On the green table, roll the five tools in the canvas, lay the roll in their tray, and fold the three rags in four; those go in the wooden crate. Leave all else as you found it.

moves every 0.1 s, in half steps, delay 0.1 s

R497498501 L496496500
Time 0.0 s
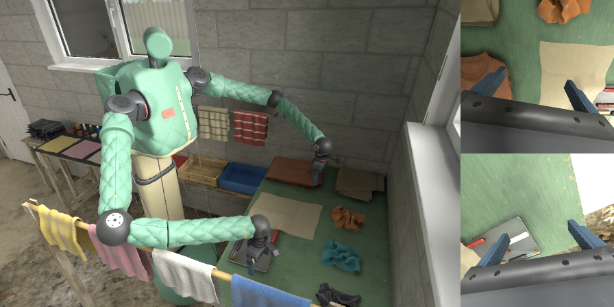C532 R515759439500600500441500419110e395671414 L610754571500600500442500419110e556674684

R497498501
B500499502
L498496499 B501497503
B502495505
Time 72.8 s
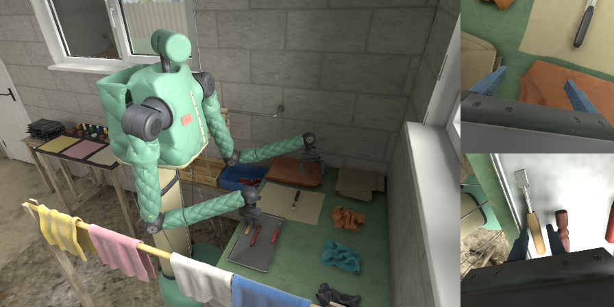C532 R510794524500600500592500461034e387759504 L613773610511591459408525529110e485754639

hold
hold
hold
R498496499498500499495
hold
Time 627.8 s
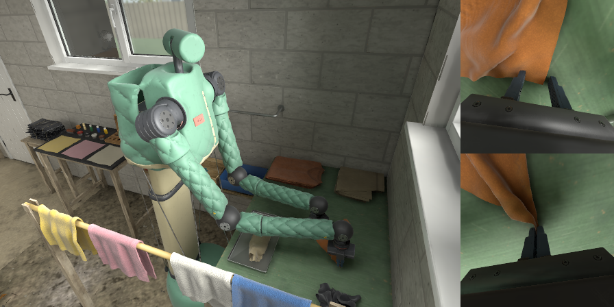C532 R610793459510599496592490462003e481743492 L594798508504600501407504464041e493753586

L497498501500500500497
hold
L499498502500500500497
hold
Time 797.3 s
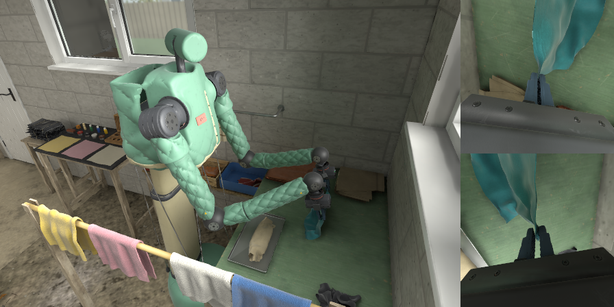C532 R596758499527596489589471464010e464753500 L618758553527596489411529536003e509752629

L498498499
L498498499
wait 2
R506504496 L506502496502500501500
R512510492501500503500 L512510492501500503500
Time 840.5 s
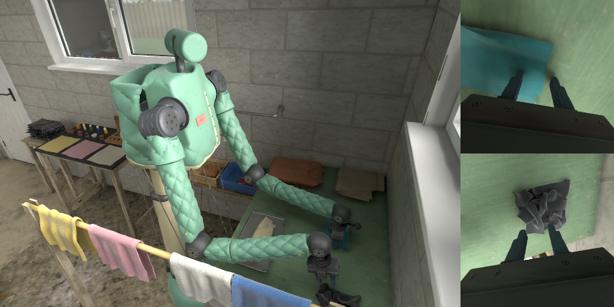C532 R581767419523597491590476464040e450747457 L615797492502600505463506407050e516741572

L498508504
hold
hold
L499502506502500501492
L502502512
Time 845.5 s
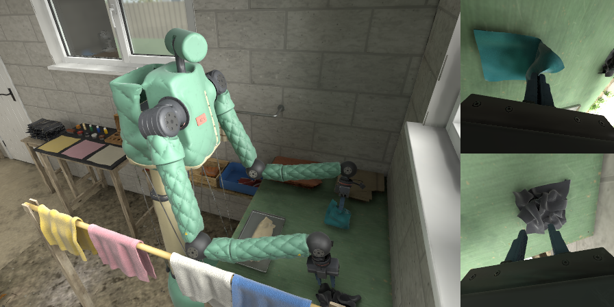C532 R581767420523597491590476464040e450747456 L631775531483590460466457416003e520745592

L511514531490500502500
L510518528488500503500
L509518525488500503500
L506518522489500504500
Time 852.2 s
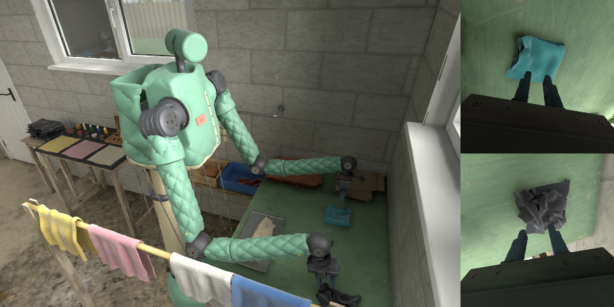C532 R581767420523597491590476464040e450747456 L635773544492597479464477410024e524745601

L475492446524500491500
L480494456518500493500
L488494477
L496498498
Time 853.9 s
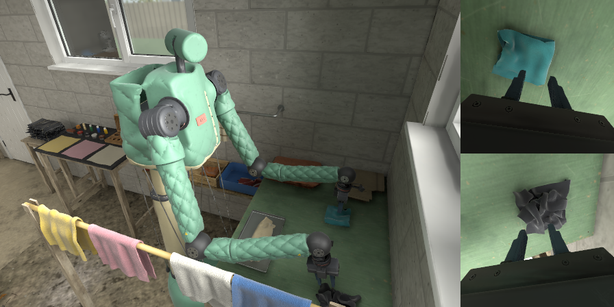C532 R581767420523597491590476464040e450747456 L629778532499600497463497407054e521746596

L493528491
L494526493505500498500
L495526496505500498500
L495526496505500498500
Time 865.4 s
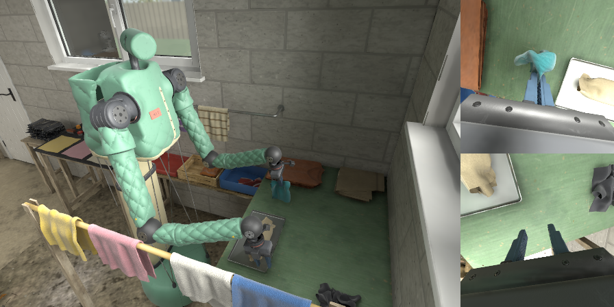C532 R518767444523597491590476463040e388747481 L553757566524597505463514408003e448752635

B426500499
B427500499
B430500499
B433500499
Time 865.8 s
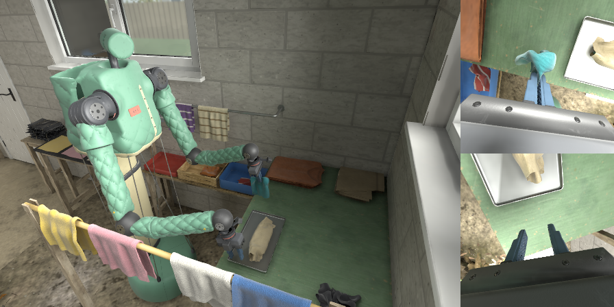C532 R489767455523597491590476463040e359747493 L525757577524597505463514408003e419752646

B439500499
B443500500
B448500500
B455500499
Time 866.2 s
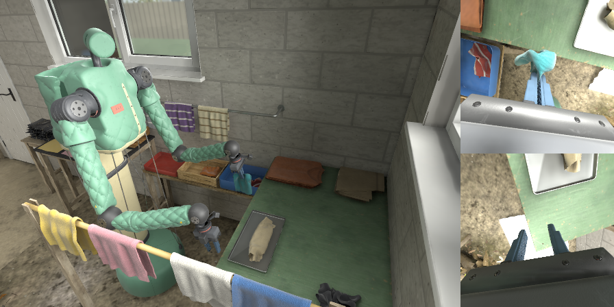C532 R464767465523597491590476463040e335747503 L500757587524597505463514408003e395752656

B462500499
B469500500
B476500500
B484500500
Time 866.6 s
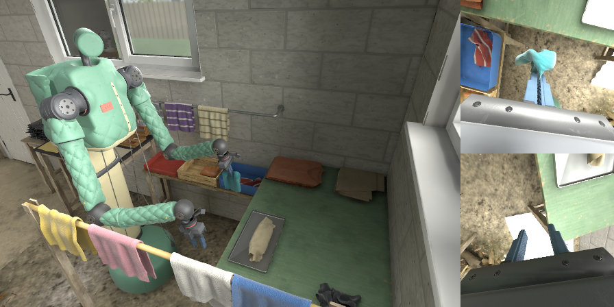C532 R448767471523597491590476463040e317747510 L484757593524597505462514408003e378752663

B492500500
hold
hold
hold
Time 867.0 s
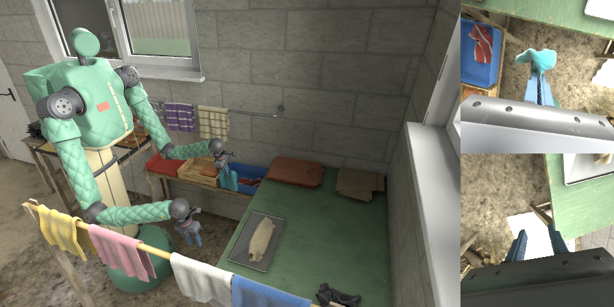C532 R445767472523597491590476463040e315747511 L481757594524597505462514408003e376752664

hold
hold
hold
hold
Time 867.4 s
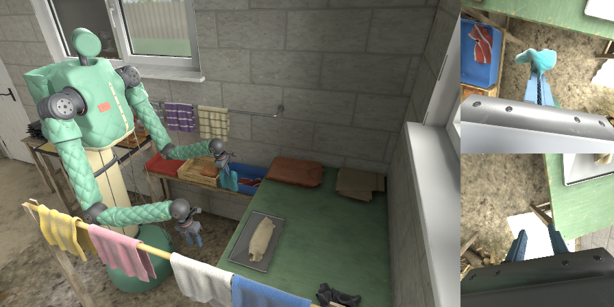C532 R445767472523597491590476463040e315747511 L481757594524597505462514408003e376752664

hold
hold
hold
hold
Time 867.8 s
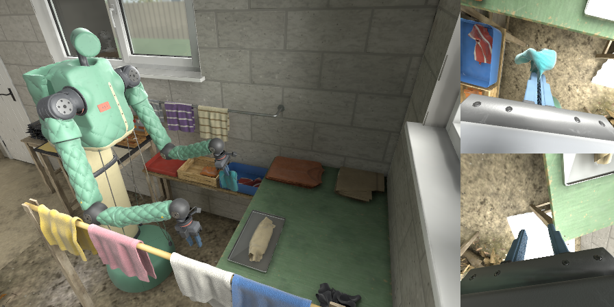C532 R445767472522597491590476463040e315747511 L481757594524597505462514408003e376752664

L496498505
L494500508
L490506513503500499500
L486514518e487504499
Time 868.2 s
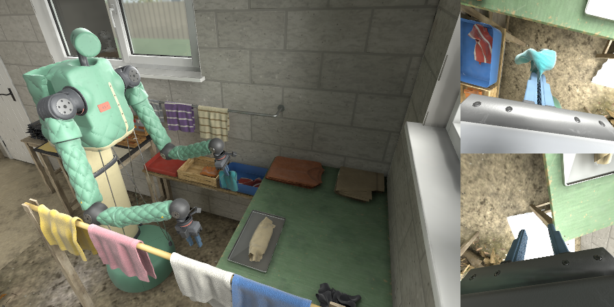C532 R445767472523597491590476463040e315747511 L481757595524597505462514408003e375753665

L481520524504500500500e477508499
L477524529504498500500e471510503
L473528536505498498500e466510509
L468534545507498499500e456512511
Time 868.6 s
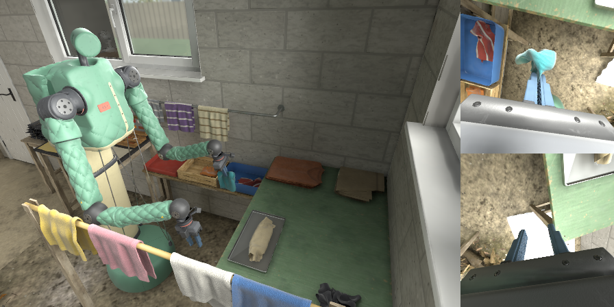C532 R445767472522597491590476463040e315747511 L477761599525597508463517409003e370755666

L463534551509498499500e451512512
L458538558509498499500e444514515
L455540563509498499500e438514517
L451542568510498498500e431512518
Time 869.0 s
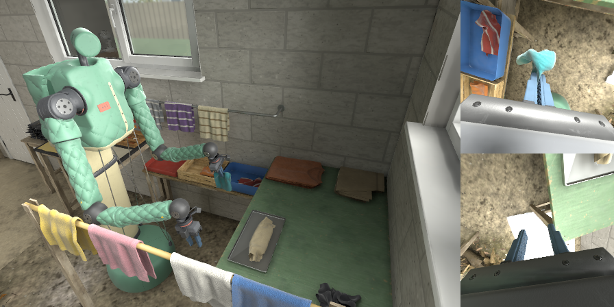C532 R445767472523597491590476463040e315747511 L470769609525596513464522409003e358758670

L447542573512498498500e426510520
L443540578512496498500e423508521
L439540585512496498500e419506522
L436538588512496498500e413502521
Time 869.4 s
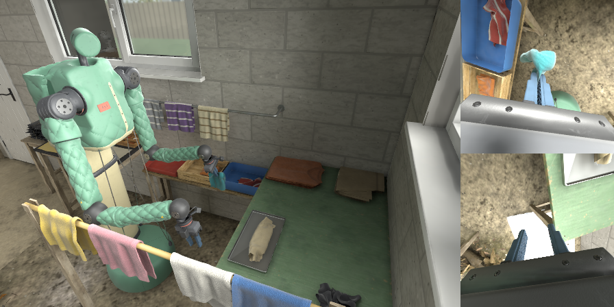C532 R445767472523597491590476463040e315747511 L460778623526595520466528410003e341760675

L435532590513498499500e413498521
L432530593513498499500e411494520
L431526594512498498500e411492520
L431522594512498498500e413488521
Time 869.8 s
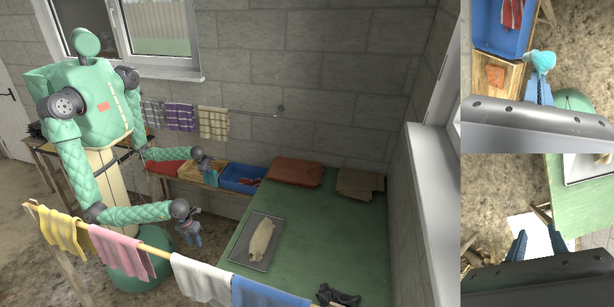C532 R445767472523597491590476463040e315747511 L445786644526592529468537413003e316759682

L428518597513498499500e411484520
L428510595513498499500e413482519
L430508592511498500500e418480519
L432504588511498500500e421476516
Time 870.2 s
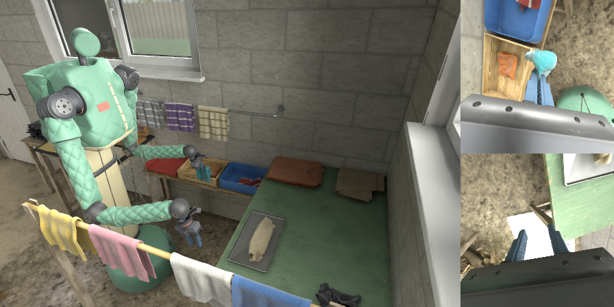C532 R445767472523597491590476463040e315747511 L430790664526589537469544416003e296755687

L434500587511500500500e424474515
L438496582510500498500e428474515
L441492577509500499500e435474515
L445490568509500499500e442472514
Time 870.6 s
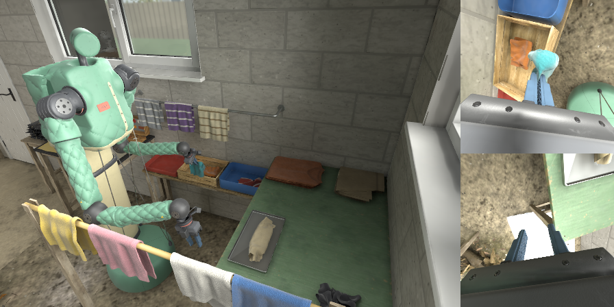C532 R445767472522597491590476463040e316747511 L419790679526587542470549418003e283751690

L452490562507500499500e449474513
L456490557507500499500e454476511
L461488551506500501500e462480508
L467488542506502501500e469482506
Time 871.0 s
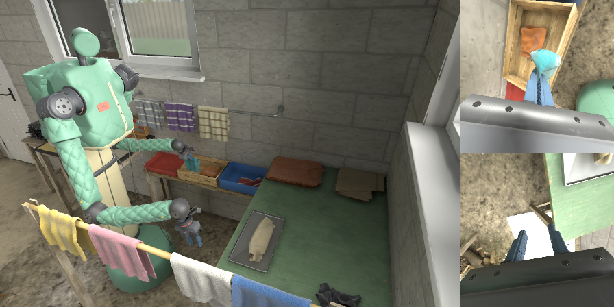C532 R445767472522597491590476463040e316747511 L407788693527584547470554421003e268743693

L472490534e473486506
L480492526503500499500e483490504
L486494518e490494502
L492496509e497498501
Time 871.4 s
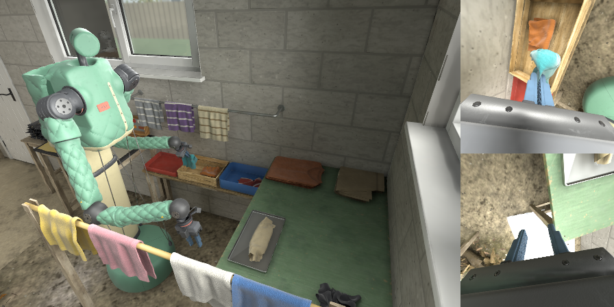C532 R445767472522597491590476463040e316747511 L403786699527583549469555423003e263741694

L496498505e503502499
hold
hold
hold
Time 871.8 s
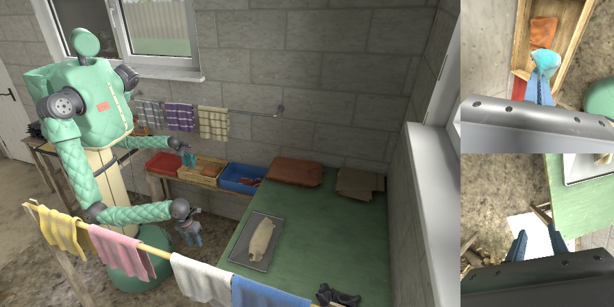C532 R445767472522597491590476463040e316747511 L402786700527583549469556423003e262740695

hold
hold
L497500501
hold
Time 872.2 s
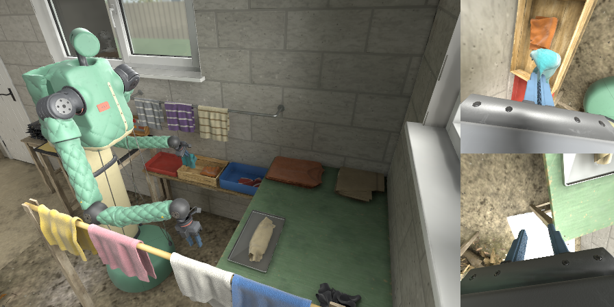C532 R445767472522597491590476463040e316747511 L402786700527583549469556423003e262740695

L499500502
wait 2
L498500506503500499500
L496510524507500499500
L495522546509498499500
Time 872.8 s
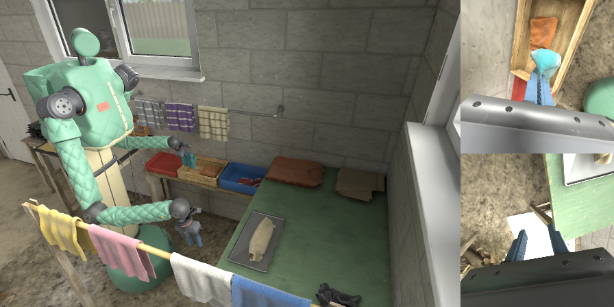C532 R445767472522597491590476463040e316747511 L402786700527583549469556423003e262740695

L495528557512496498500
L495528557513496499500
L496526555513498499500
L499524554513498499500
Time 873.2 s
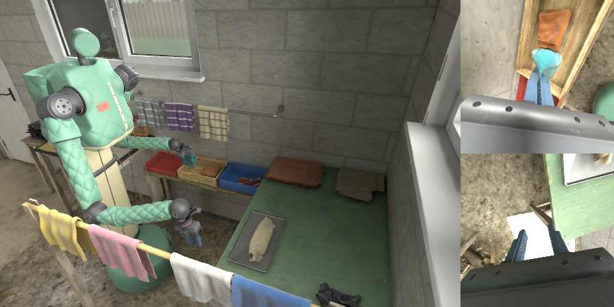C532 R445767472522597491590476463040e316747511 L401792710526578556471562427003e262739698

L500522550512498498500
L500522550512496498500
L502520546510498498500
L503522545
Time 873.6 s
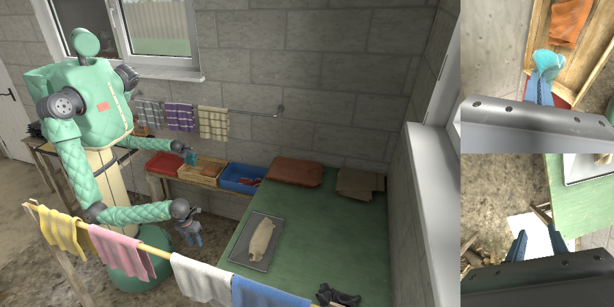C532 R445767472522597491590476463040e316747511 L401797721526573563473568432003e263739701

L503520545503500499500
L504520545503500499500
L504520545
L503518543503500499500e513500525
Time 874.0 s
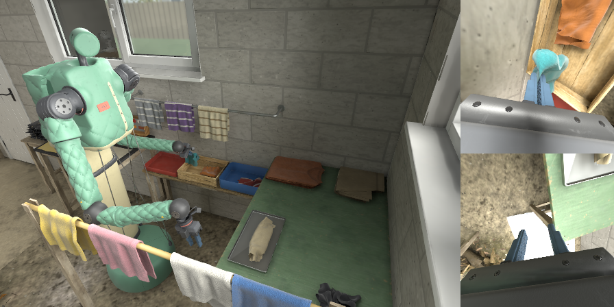C532 R445767472522597491590476463040e316747511 L402802731526570566474571435003e265738706

L505518539503500499500
R497496501 L506518537503500499500
L507518534503500497500
L506516531
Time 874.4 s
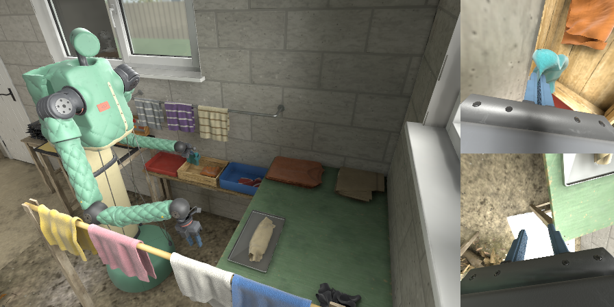C532 R445767473522597491590476463040e316747511 L403806738527569567474572436003e266738710

L508516527
L509518525
L508518523499500502500
L508518523497500501500
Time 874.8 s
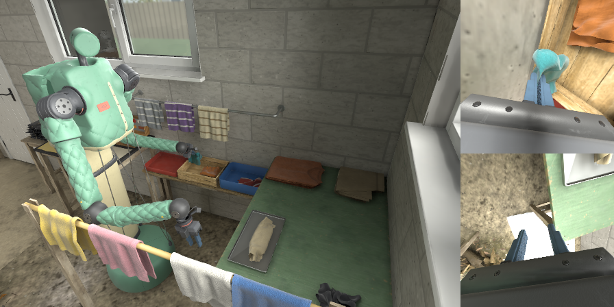C532 R445767472522597491590476463040e316747511 L406810745527568568475573436003e270739713

L507518520497500501500
L505518518
L502518512497500501500
L501518509
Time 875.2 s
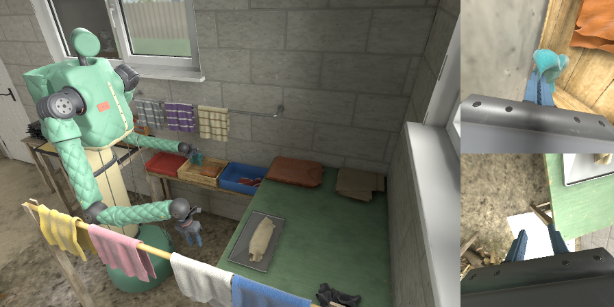C532 R445767473522597491590476463040e316747511 L407815749526570567474572435003e272740714

L499518502495500502500
L497520497492500503500
L496522494489500504500
L495522491489500504500
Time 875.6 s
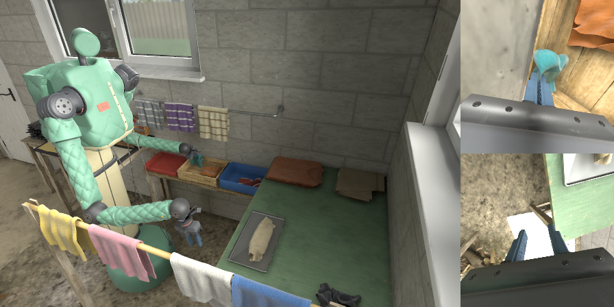C532 R445767473522597491590476463040e316747511 L407819749525573563473568432003e273740715

L494522489489500504500
L493520486489500504500
L496512489
hold
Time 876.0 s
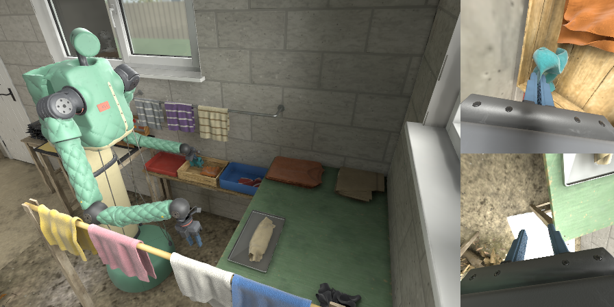C532 R445767473522597491590476463040e316747511 L406823747523578558471562428003e274740715

L498500499498500499500
hold
hold
L494500489492500503500
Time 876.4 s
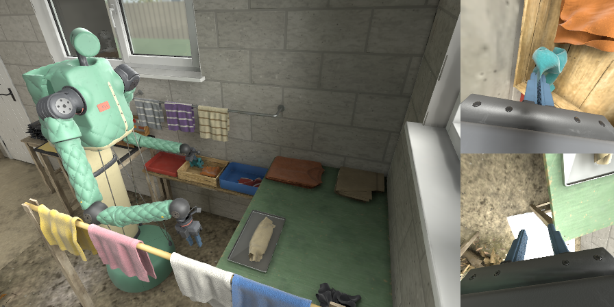C532 R445767473522597491590476463040e316747511 L406824746523579557471561427003e274740715

L491504475484500506500
L491508470482500507500
L491510470482500507500
L490508472482500507500
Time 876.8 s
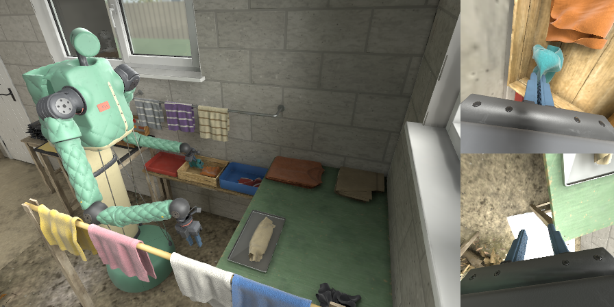C532 R445767473522597491590476463040e316747511 L405825742520584550469554422003e274740716

L490508472479500508500
L492508473480500507500
L491508475482500505500
L491508475484500506500
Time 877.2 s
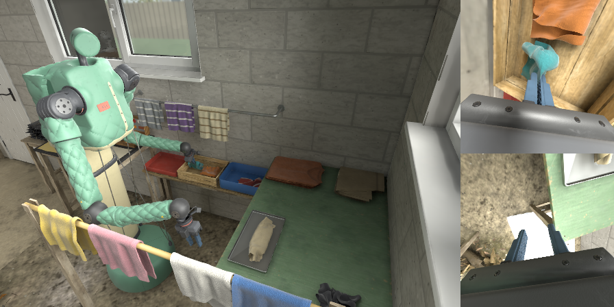C532 R445767473522597491590476463040e316747511 L403828736515591538466541415003e275740717

L492510477484500506500
L492510477484500506500
L491510476484500506500
L492510479484500506500
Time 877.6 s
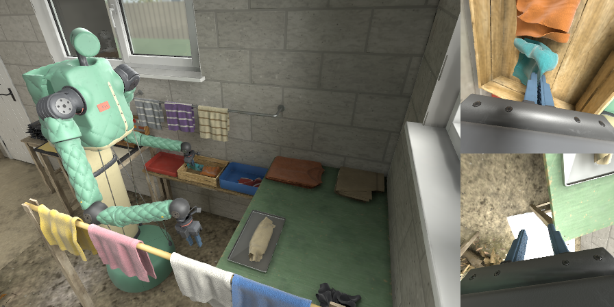C532 R445767473522597491590476463040e316747511 L402830731511595528465530411003e275740717

L491510481482500505500
L491510481484500506500
L490512483487500505500
L492512483489500506500
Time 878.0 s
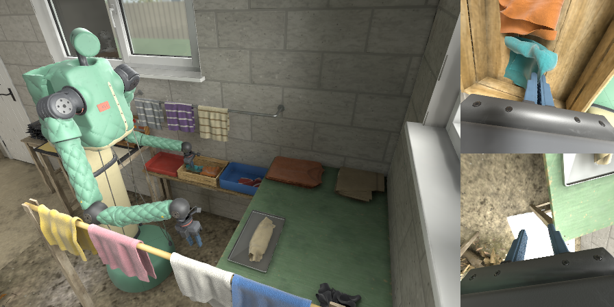C532 R445767473522597491590476463040e316747511 L400833727506599516463517408003e277741718

L492512483488500503500
L493510482488500503500
L491510485488500503500
L493510486489500506500
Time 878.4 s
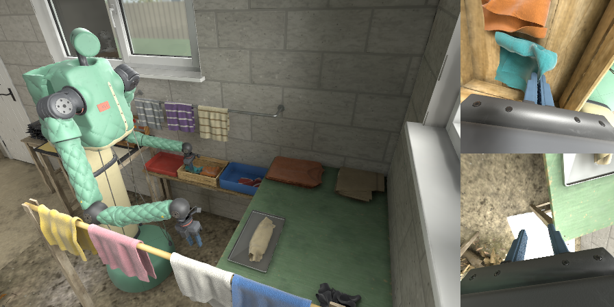C532 R445767473522597491590476463040e316747511 L399836723503600508463508407003e277741718

L492512488489500506500
L494512489489500504500
L495510491493500501500
L497510492493500501500
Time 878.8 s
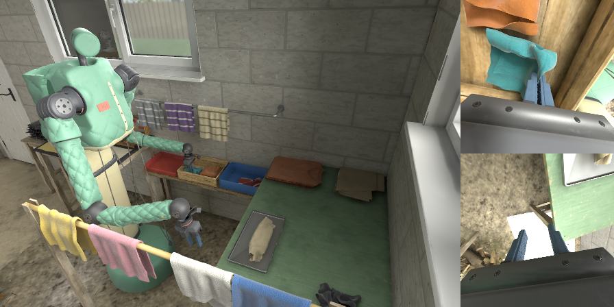C532 R445767473522597491590476463040e316747511 L398838721500600501463501407003e279741718

L495510491493500501500
L497508492493500501500
L496508494495500502500
hold
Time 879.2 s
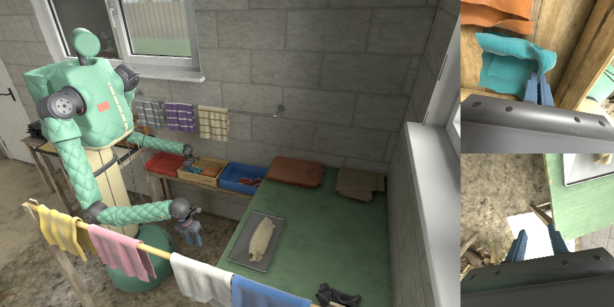C532 R445767473522597491590476463040e316747511 L397841719499600497463496407003e279742718

L498500499
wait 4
L498498499
hold
hold
L498498499500500500537
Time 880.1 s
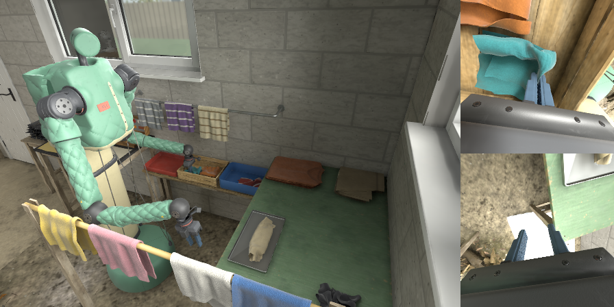C532 R445767473522597491590476463040e316747511 L397842719498600495463495407003e280742718

hold
hold
hold
hold
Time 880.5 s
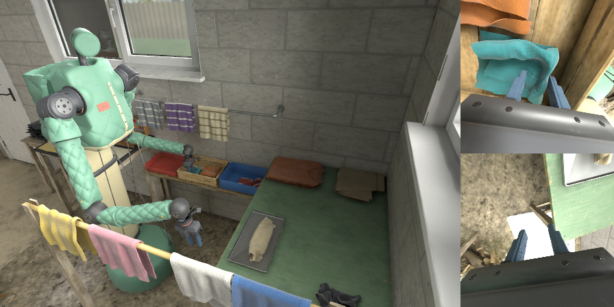C532 R445767473522597491590476463040e316747511 L397842719498600495463495407040e280742718

hold
L498498499
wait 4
L498498499
L498496499
hold
L499492502
L499488502503500499500
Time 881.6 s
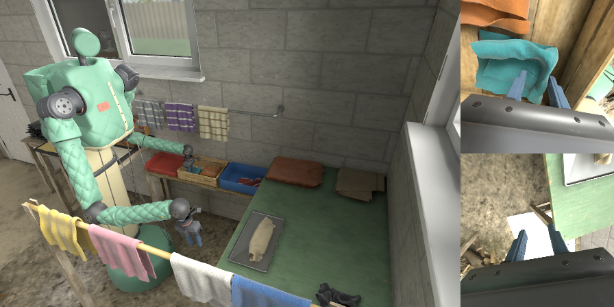C532 R445767473522597491590476463040e316747511 L397841718498600495463495407040e280742718

L499484502
L498482499
L500478500501500498500
L500478500503500499500
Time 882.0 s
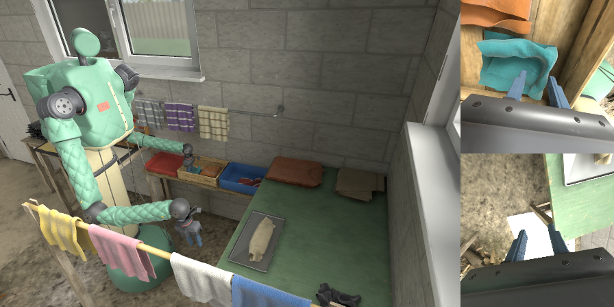C532 R445767473522597491590476463040e316747511 L397838719499600497463497407040e278741719

L499478502
L499476502
L499474502505504498500
L500472504515508496500
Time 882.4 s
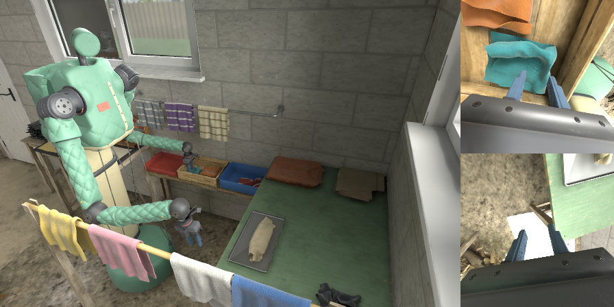C532 R445767473522597491590476463040e316747511 L397833719499600499462499407040e277740720

L502468505521512492500
L505466504523512492500
L507464505523512492500
L507464505523512492500
